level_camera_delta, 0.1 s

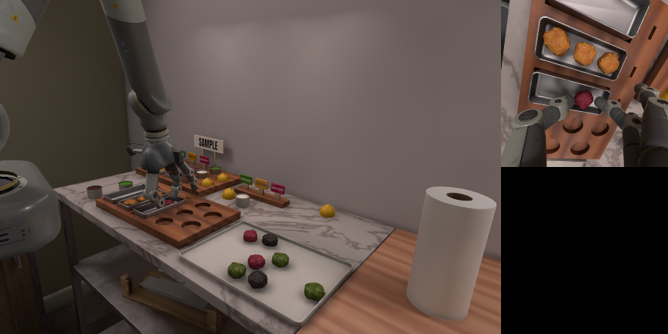R -223 346 841, 6 99 15, 37 -17 91, 35, tips 0 -30 176, 30 96 176, 0 28 178, -30 94 176. Base. Camera 392, 1 28 96, 100 -3 0

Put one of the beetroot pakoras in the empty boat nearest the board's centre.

R501498501510500496501t500499500i500499500m500499500r500500500 B500500500
